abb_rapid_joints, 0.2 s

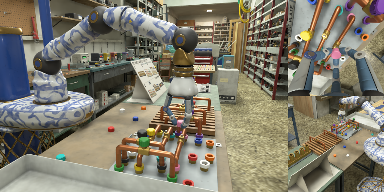R joints 4 56 -13 55 11 71 -16, 663 -107 98, 0 0 -100, 100 1 0, 20, tips 0 -19 146, 16 9 146, -15 9 146. Torso joints 591. Base. Camera 738 -719 338, -30 92 -24, 95 31 -1
MoveAbsJ [4.2,55.9,-12.8,54.8,11.1,70.6,-15.6], vmax, fine, tool0;
g_MoveTo 20.3;
Set_thumb [0.0,-18.6,146.2];
Set_index [16.1,8.9,146.3];
Set_middle [-15.1,8.8,146.0];
Set_torso [591.4];
Set_base [0.0,0.0,0.0];

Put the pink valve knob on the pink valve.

MoveAbsJ [4.8,59.4,-12.7,49.7,11.0,73.8,-15.2], vmax, fine, tool0;
g_MoveTo 5.3;
Set_thumb [0.0,-3.5,138.9];
Set_index [-3.2,-1.6,134.8];
Set_middle [3.2,-1.9,134.7];
Set_base [0.1,0.0,0.0];
